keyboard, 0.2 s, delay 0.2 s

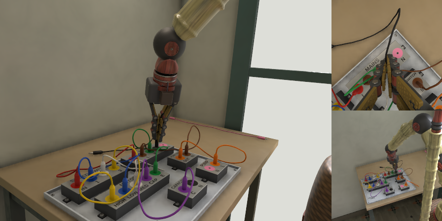R -14 234 709, -8 95 30, 96 -1 27, 1. Camera 316, 1 22 98, 100 -6 0

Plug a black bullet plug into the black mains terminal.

> d1 f5 x1
